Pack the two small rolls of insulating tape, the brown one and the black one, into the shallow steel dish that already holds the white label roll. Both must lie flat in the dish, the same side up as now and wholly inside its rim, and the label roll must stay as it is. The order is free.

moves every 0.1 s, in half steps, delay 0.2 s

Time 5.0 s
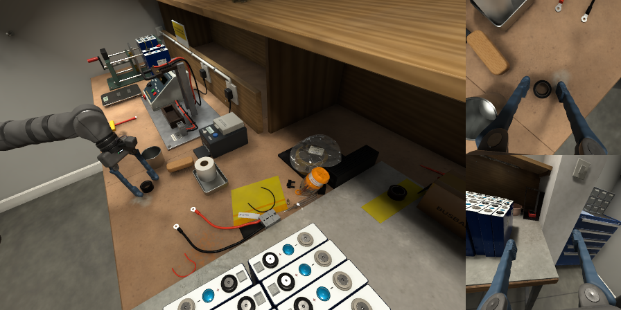C542 R494588136596514524527461412124e357598153 L411638376533593482452500412060e307575378

hold
hold
hold
hold
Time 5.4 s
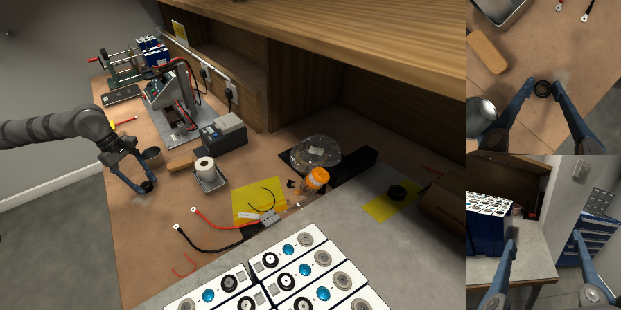C542 R494588136596514524527461412124e357598153 L411638376532593482452500412039e307575378

hold
L510480498499498497500
L522460495495496496500
L547440488493494492500
L571434484488492492500
L596442482487490490500
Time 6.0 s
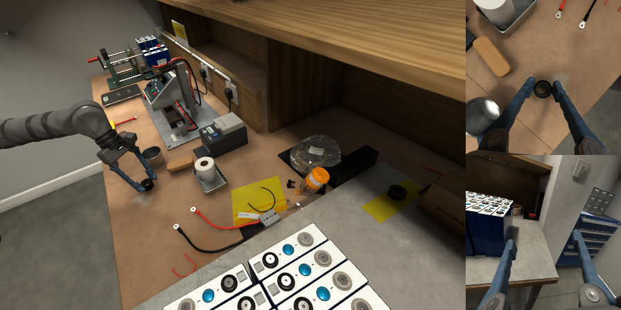C542 R494588136596514524527461412124e357598153 L415632375535592481454499411039e309575380

L611458482487490490500e592520555
L620472482489490491500e601522553
L622478483489492491500e607518551
L617480485494494495500e612502553
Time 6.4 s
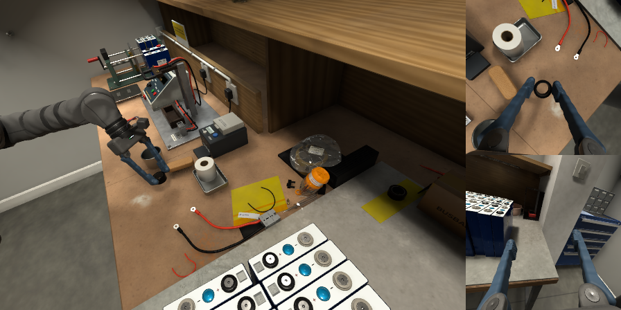C542 R494588136596514524527461412124e357598153 L430625372540589477459495409039e319577387

L611484487500498500500e616474559
L601486491507500503500e619464556
L589490497510504507500e616478539
L582492498512504508500
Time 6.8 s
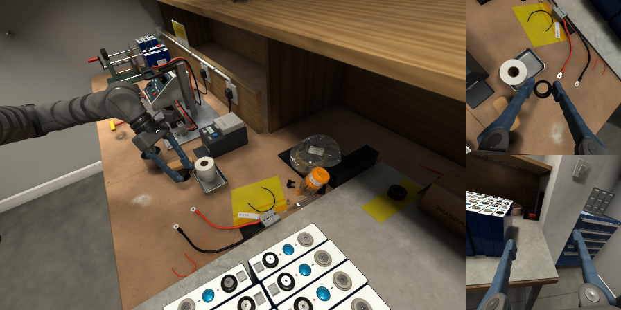C542 R494588136596514524527461412124e357598153 L453621370541588477461494408039e345575400

L582506502512504508500
L585526506514504508500
L570542510512502508500
L547548513
